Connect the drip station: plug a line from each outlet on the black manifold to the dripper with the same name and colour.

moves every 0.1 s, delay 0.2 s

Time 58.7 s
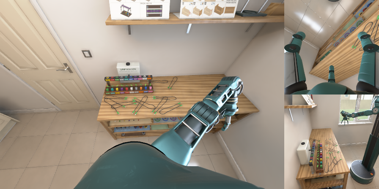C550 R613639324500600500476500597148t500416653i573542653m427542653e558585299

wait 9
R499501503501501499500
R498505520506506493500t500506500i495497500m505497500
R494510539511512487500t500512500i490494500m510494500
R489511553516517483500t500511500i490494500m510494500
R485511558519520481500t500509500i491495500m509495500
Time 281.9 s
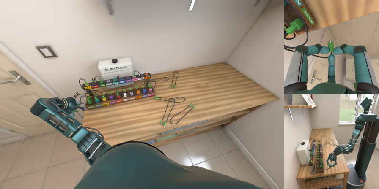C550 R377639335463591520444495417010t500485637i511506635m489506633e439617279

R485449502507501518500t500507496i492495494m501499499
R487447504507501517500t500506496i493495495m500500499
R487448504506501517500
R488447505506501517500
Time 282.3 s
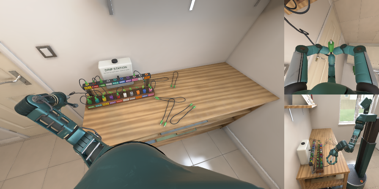C550 R368618335440575529447490416010t500485636i511506635m489506632e436615279

R490448506505501516500
R494447507505502516500
R503448509506503517500
R513451511507504518500
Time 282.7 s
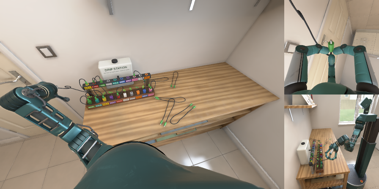C550 R362595337425556536448485416010t500485636i511506635m489506632e433610281

R525457514507505518500
R535463516507506517500
R542470517507507517500t500507495i491494493m502499499
R546476517506508516500t500509494i490493492m503498498
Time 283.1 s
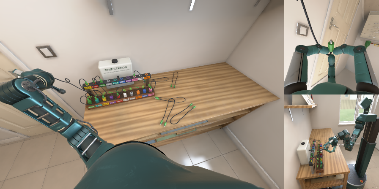C550 R367573342416532545448479417010t500485636i511506635m489506632e434609284

R548479517506508515500t500510494i488492491m505497498
R547480517506508513500t500511493i487492489m505497497
R546485517506508511500t500512492i486491488m505497497
R543491516504508510500t500513491i485490487
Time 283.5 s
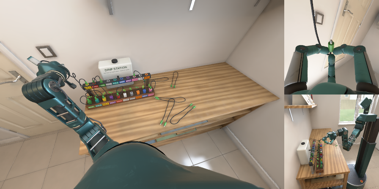C550 R386561349417507556444474421008t500485636i510506635m492505630e442614288

R535497513503507507500i485490487
R526500509502505504500i485490487
R514501505501503502500t500511493i487491489m499500500
Rt500507496i491494493m495503503
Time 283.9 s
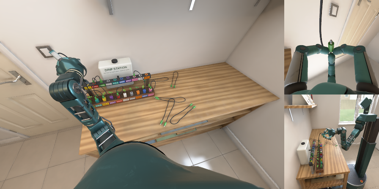C550 R404556356424492565440471426005t500486636i511506635m496503628e450619292

Rt500505497i493495495m494504504
Ri493495495
R500500500i493495494
Ri494495494
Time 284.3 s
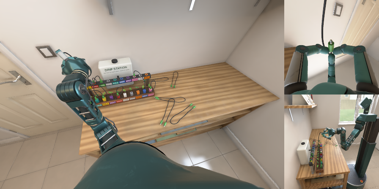C550 R407557357426490566438471427008t500485637i511506636m492505631e452620292

R507504502500501500500i494495495
R521512506499504500500i494495495
R532519509499506499500i494495495
R536525511498507499500i494495495
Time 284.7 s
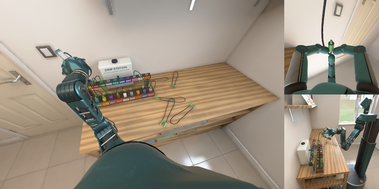C550 R408557358426490567438471427010t500485637i511506635m489506632e453621292

R534529512496507500500i494495495
R532531512495507500500i494494495
R530532512495507500500i494494495
R529533511495507500500i494494495
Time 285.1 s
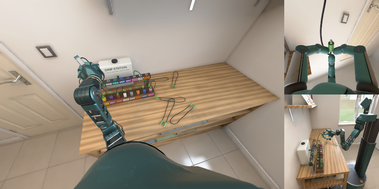C550 R422567362433493574431469434010t500485637i511506635m489506632e462628290

R529534511494507500500i494494495
R530534512494507500500i494494495
R529534513494507501500i494494495
R528534514493507501500i494494495
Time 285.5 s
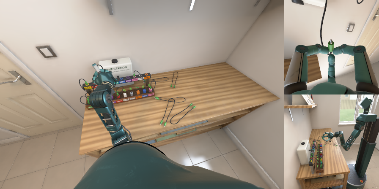C550 R435582367440499580425464444010t500485637i511506635m489506632e472634285

R525533516493507501500i494494495
R521532521492507501500i494494495
R514528529492506501500i494494495
R504522536492504501500i494494495
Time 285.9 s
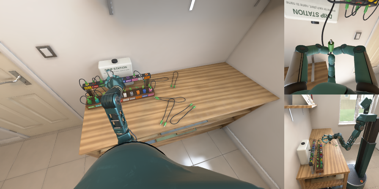C550 R448596374449506586421458456010t500485637i511506635m489506632e479638281

R493515540493502501500t500507495i493494494m501499499
R484508541494501502500t500508495i492493493m503499498
R479505540493500501500t500509494i490492491m504498497
R477508539492500500500t500511493i489491490m505497497
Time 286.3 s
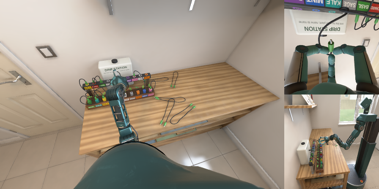C550 R450606388454515587419452466010t500485637i511506635m490506632e479635287

R478513537491500500500t500512492i487490489m505497497
R480518532489500499500t500513491i486489487m504497497
R484518525489500498500i486489487
R489515517492500498500i486489486
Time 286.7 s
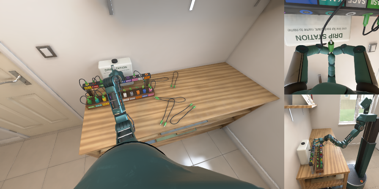C550 R441611405454524585420447471006t500485636i511506635m494503629e474625300

R494510510495500498500i485489487
R498504504t500511493i487490488m499500500
Rt500507495i491492492m496503503
Rt500505497i494493495m493504505
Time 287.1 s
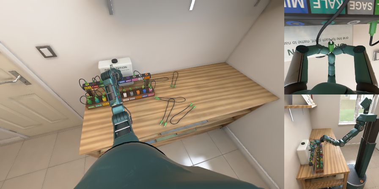C550 R436618413455535582419446478004t500486636i511506635m496502628e470617307

Ri494493495
R499504501501499500500i494494495m497502502
R498512502504498499500i494493494
R498516502506498498500i494493494m500500499
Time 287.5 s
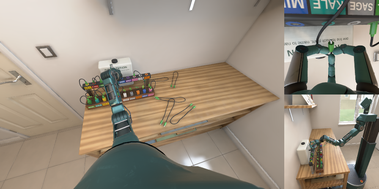C550 R436618413455536582418446478009t500485637i511506635m490506632e470616307

R499515501i494493494
R500511500t500508495i492495495m502499499
R500508500
R501507500
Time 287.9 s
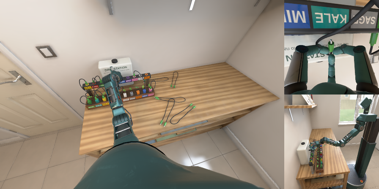C550 R436623414453532582418449473010t500485637i511506635m490506632e471620305

R501506499
R502506497
R503505495t500509495i490494493m502499500
R504504493t500510494i488493492m503498499
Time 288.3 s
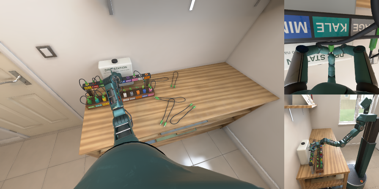C550 R436626414453532583418449473008t500485637i511506636m491505631e471620304

R504504491t500512493i486492490m505497497
R505506489t500513491i484491488m506497496
R506509488t500515489i482489485m506496495
R507514488t500516489i480488484m505497497
